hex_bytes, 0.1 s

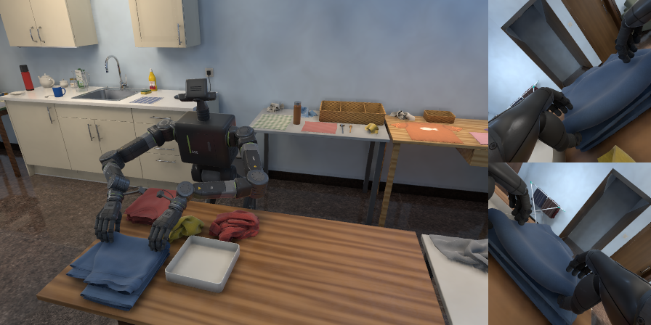R -520 777 1008, 0 92 -40, 1 -40 -92, 48, tips 15 15 124, 21 78 125, 4 78 125, -12 79 122, -28 81 109. L -330 776 955, -15 92 -37, 37 40 84, 48, tips 15 -15 124, 21 -79 126, 4 -78 125, -13 -79 122, -28 -81 109. Base. Camera 843, -1 42 91, 100 2 0

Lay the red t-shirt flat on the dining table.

8027FD7F281A7FA7FC71C7FF7F180080081480080081380080080F8007FF8188008068067F77EF7FF8017338008148008007E68008007EB8008007ED8008007F4802800800800
